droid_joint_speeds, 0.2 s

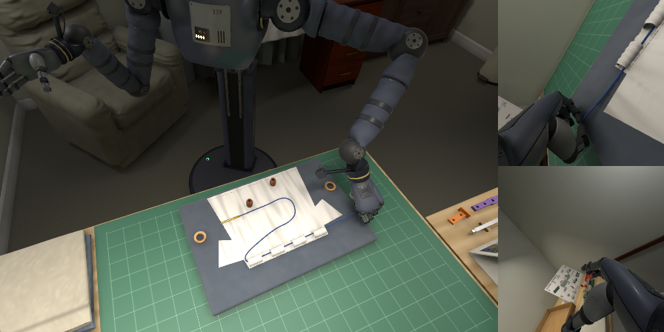R joints 8 16 20 142 11 -68 85, 511 -336 402, 89 41 -19, 43 -89 12, 96, tips 15 -12 123, 21 106 124, 4 106 125, -13 107 122, -28 104 102. L joints 24 84 -65 103 21 -50 80, 401 554 19, -13 24 -96, -88 -47 0, 0, tips 18 -36 106, 19 -54 107, 7 -44 72, -10 -40 65, -21 -39 58. Torso joints 735. Base. Camera 906 328 817, -59 -16 -79, -26 97 0

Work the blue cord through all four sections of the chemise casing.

[0.00, 0.00, 0.00, 0.00, 0.00, 0.00, 0.00, 0.00, 0.000, 0.000, 0.000, 0.000, 0.000, 0.000, 0.000, 0.000, 0.000, 0.000, 0.000, 0.000, 0.000, 0.000, 0.000, 0.01, 0.03, 0.01, 0.03, 0.03, -0.01, -0.02, 1.00, 0.005, -0.005, -0.004, 0.002, 0.010, -0.001, 0.000, -0.001, -0.008, 0.000, 0.000, -0.008, 0.000, 0.000, 0.000, 0.000, 0.000, 0.000, 0.00]
